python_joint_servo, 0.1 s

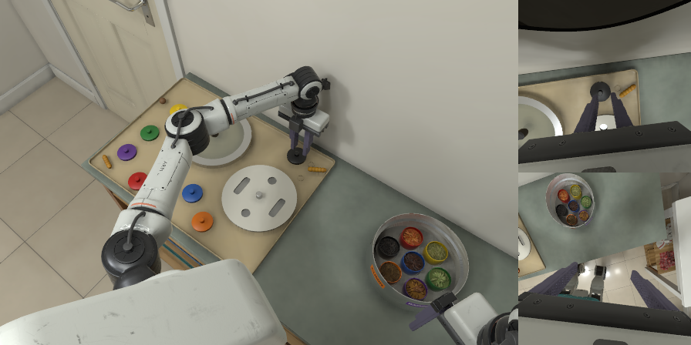R joints 119 31 -79 88 -64 115 -114, 416 -144 1155, 0 0 -100, 0 -100 0, 128. L joints 81 54 -76 60 83 -93 31, 547 471 867, 0 -1 -100, 44 -90 1, 30. Torso joints 317. Base. Camera 155 -80 1808, 22 48 -85, 89 -46 -3
right.servo_j([2.073, 0.534, -1.374, 1.539, -1.111, 2.009, -1.988])
right.gripper.move(0.128)
left.servo_j([1.410, 0.942, -1.333, 1.048, 1.443, -1.616, 0.547])
left.gripper.move(0.030)
torso.move(0.317)
base.move(0.000, 0.000, 0.000)

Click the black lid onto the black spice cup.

left.servo_j([1.378, 0.943, -1.334, 1.022, 1.433, -1.578, 0.521])
